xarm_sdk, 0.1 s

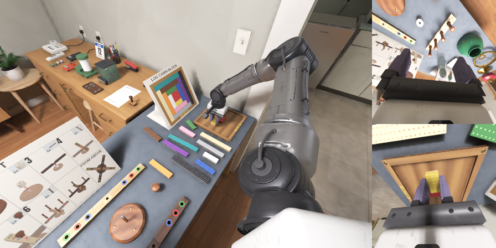R 138 -726 76, 0 0 -100, 93 -37 0, 24. L 479 42 334, 0 0 -100, 0 100 0, 94. Base. Head -79 47. Camera 175 -78 711, 13 -67 -73, -98 -19 0
right.set_servo_cartesian([138.4, -726.3, 75.8, -180.0, -0.1, 68.1])
right.set_gripper_position(219)
left.set_servo_cartesian([479.2, 42.3, 334.4, -179.9, 0.0, -180.0])
left.set_gripper_position(850)
base.move(0.0, 0.0, 0.0)
head.move(-78.9, 47.1)

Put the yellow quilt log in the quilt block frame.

right.set_servo_cartesian([92.4, -756.7, 66.8, -180.0, -0.1, 65.6])
right.set_gripper_position(4)
left.set_servo_cartesian([479.4, 42.3, 334.6, -180.0, 0.0, -180.0])
base.move(-0.1, -0.2, 0.0)
